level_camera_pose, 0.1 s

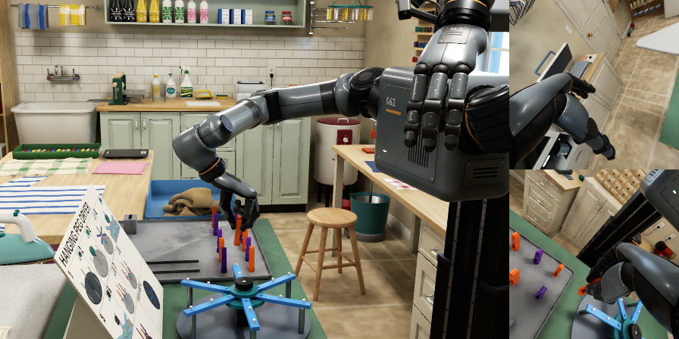R -30 449 1264, 0 100 1, 99 0 16, 1, tips 17 38 123, 24 54 124, 6 58 124, -14 43 56. L 228 125 719, 1 100 0, 47 0 88, 96, tips 17 13 122, 29 -106 123, 6 -107 125, -18 -107 121. Base. Camera 605, 0 24 97, 100 -2 0
R492612566500600501599500516001t500500500i500500500m500500500r500500500 L557531430501600500547500588096t500500500i500500500m500500500r500500500 B500500500

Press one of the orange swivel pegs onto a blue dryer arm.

R494611552500600500599500516000t500518492i499492497m500487493
